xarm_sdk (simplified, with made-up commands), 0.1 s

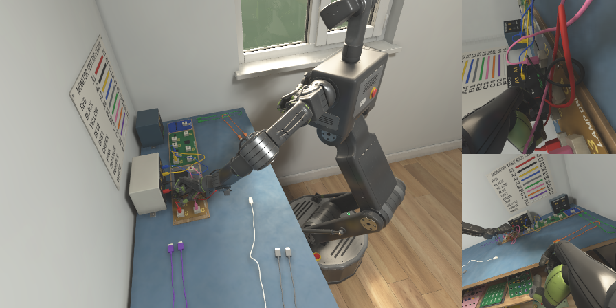R 275 1 134, -49 72 -50, 82 57 0, 9, tips 18 30 106, 18 64 108, 7 43 74, -10 40 66, -21 39 59. L 343 670 50, 26 83 -50, -96 26 -6, 1, tips 16 -34 107, 19 -56 109, 7 -45 62, -10 -43 56, -22 -42 51. Base. Camera -378 1005 898, 56 -52 -65, -72 -68 -9
right.set_servo_cartesian([275.3, 0.6, 133.7, 179.8, -60.3, 124.7])
right.set_gripper_position(79)
right.move_thumb(17.5, 29.8, 106.2)
right.move_index(17.6, 64.0, 107.6)
right.move_middle(6.6, 43.4, 74.0)
right.move_ring(-9.7, 40.3, 66.2)
right.move_little(-21.5, 38.9, 59.3)
left.set_servo_cartesian([343.3, 670.0, 50.2, -172.9, 60.0, -99.1])
left.set_gripper_position(11)
left.move_thumb(16.2, -34.5, 106.5)
left.move_index(19.4, -56.5, 109.4)
left.move_middle(6.6, -45.1, 62.2)
left.move_ring(-10.3, -43.2, 55.9)
left.move_little(-22.0, -42.0, 50.6)
base.move(0.0, 0.0, 0.0)

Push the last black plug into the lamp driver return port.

right.set_servo_cartesian([275.5, 0.8, 133.7, 179.9, -60.3, 124.6])
right.set_gripper_position(83)
right.move_thumb(17.4, 29.1, 105.9)
right.move_index(17.4, 64.2, 107.5)
right.move_middle(6.6, 43.4, 73.7)
right.move_ring(-9.8, 40.3, 65.5)
right.move_little(-21.3, 38.8, 59.2)
left.set_servo_cartesian([342.8, 669.4, 48.4, -173.3, 59.9, -99.5])
left.set_gripper_position(3)
left.move_thumb(19.2, -49.5, 98.5)
left.move_index(21.8, -41.5, 99.3)
left.move_middle(6.6, -45.1, 62.9)
left.move_ring(-10.8, -43.8, 55.3)
left.move_little(-22.2, -41.9, 51.0)
base.move(0.0, 0.1, 0.0)
